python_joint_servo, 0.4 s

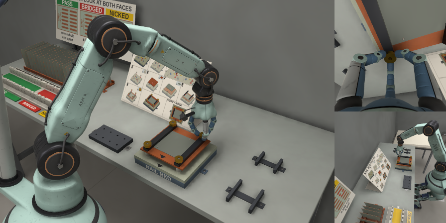R joints 28 19 99 6 52 -72, 418 -230 99, 0 -1 -100, 76 65 -1, 23, tips 0 -19 146, 18 10 146, -16 10 146. Torso joints 179. Base. Camera -411 -712 853, 65 51 -56, 60 -80 -4
arm.servo_j([0.493, 0.337, 1.731, 0.104, 0.905, -1.261])
arm.gripper.move(0.023)
arm.move_thumb(0.000, -0.019, 0.146)
arm.move_index(0.018, 0.010, 0.146)
arm.move_middle(-0.016, 0.010, 0.146)
torso.move(0.179)
base.move(0.000, 0.000, 0.000)

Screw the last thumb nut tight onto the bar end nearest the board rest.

arm.servo_j([0.492, 0.338, 1.726, 0.100, 0.914, -0.289])
arm.gripper.move(0.008)
arm.move_thumb(0.000, -0.004, 0.138)
arm.move_index(-0.002, -0.001, 0.135)
arm.move_middle(0.002, -0.003, 0.134)
